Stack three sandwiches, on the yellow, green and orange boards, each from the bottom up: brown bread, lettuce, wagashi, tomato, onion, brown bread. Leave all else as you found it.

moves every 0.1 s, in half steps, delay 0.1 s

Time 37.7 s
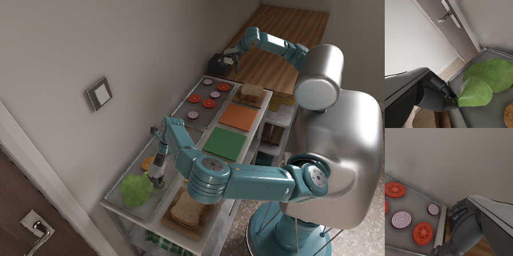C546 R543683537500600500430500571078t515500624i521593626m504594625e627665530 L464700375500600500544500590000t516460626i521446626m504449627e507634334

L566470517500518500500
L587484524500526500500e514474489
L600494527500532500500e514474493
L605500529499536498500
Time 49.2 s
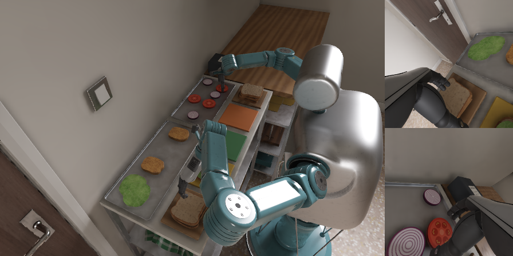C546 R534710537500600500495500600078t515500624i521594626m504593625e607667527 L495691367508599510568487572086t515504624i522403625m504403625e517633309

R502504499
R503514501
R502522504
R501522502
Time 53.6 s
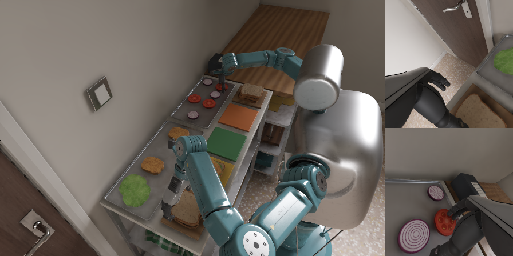C546 R534709531501600490496510599078t515500624i521593626m504593626e607667526 L484684346512598516557480580086t515504624i522403625m504403625e525642294

R500512482
R498506474
R498500472
R499492485
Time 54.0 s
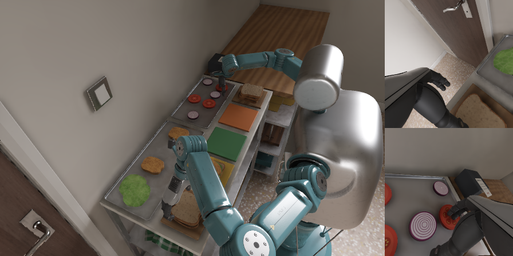C546 R534711526500599488495512599078t515500624i521593625m504593625e606668526 L484684346512598516557480580086t515504624i522403625m504403625e525642294

R500490509504500498500
R500492536511500499500
R499498552516500501500
R499500556516500501500
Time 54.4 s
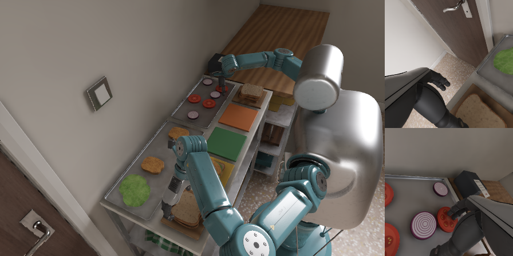C546 R534709530501600493496507600078t515500624i521593625m504593625e606667526 L484684346512598516557480580086t515504624i522403625m504403625e525642294

R500500542512500501500
R500500522
R500500504503500501500
R500500500
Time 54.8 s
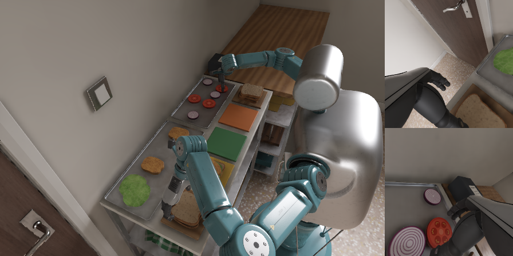C546 R534710537500600499496501600078t515500624i521593625m504593626e607667527 L484684347512598516557480580086t515504624i522403625m504403625e525642294

hold
R500502500
R500514500
R500524500
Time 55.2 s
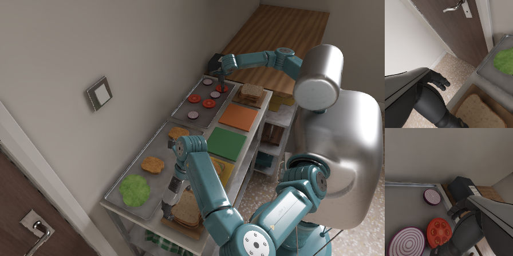C546 R534710537500600500496500600078t515500624i521593625m504593626e607667527 L484684346512598516557480580086t515504624i522403625m504403625e525642294

R500526500
R500520500
R500512500
hold
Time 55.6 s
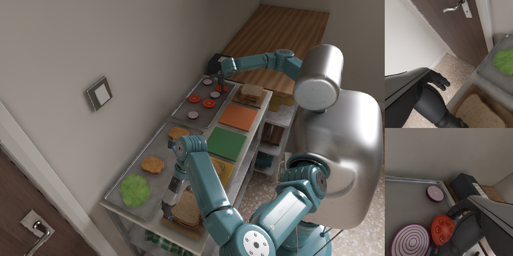C546 R534714537500600500496500600078t515500624i521593625m504593625e607669526 L484684346512598516557480580086t515504624i522403625m504403625e525642294

hold
R500500500t500503500i500498500m500497500
R500498500t500509500i500492500m500492500
Rt500512500i500488500m500488500
Rt500503500i500501500m500498500
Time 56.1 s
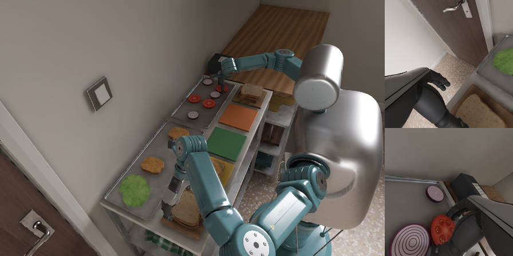C546 R534714537500600500496500600066t515506624i521587626m504587625e607669526 L484684347512598516557480580086t515504624i522403625m504403625e525642294

Rt500505500i500498500m500499500
Rt500507500i500497500m500498500
R500502500498500501500
hold
R500498500506500499500t500506500i500496500
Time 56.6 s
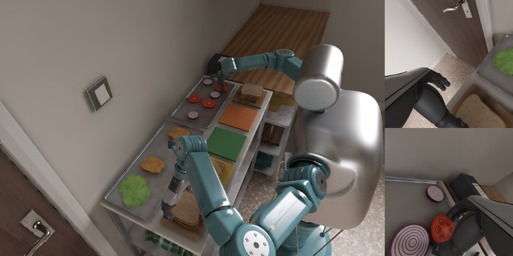C546 R534714537500600499496501600064t515508624i521587626m504587626e608669527 L484684346512598516557480580086t515504624i522403625m504403625e525642294

R501496497515500499500
R500492496521500501500
R500492496519500502500t500506500
R499494498512500501500t500506500i500496500m500497499
